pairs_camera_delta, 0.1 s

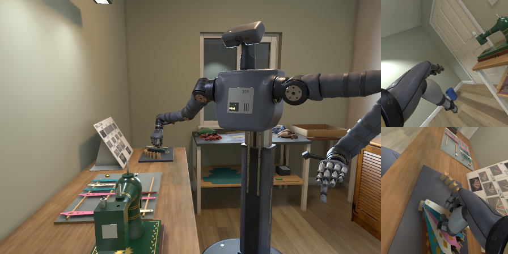R -218 148 1720, 5 98 18, -23 19 -95, 8, tips 17 29 107, 18 60 108, 7 44 71, -10 41 63, -21 40 56. L 397 192 729, -43 78 -46, 42 62 66, 96, tips 15 12 123, 21 -106 124, 4 -106 125, -13 -107 122, -28 -104 102. Base. Camera 459, -1 -99 -16

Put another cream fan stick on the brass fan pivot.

R: position x=+1 y=-1 z=-1 rotation rx=+0.0 ry=+0.0 rz=+0.2 grip=-2 thumb thumb_x=+0 thumb_y=+0 thumb_z=-1 index index_x=+0 index_y=-3 index_z=-1 middle middle_x=+0 middle_y=+0 middle_z=+0 ring ring_x=+0 ring_y=+0 ring_z=+0 little little_x=+1 little_y=+0 little_z=+1 | L: position x=+0 y=+0 z=+0 | base forward=+0 left=+0 turn_left=+0.0
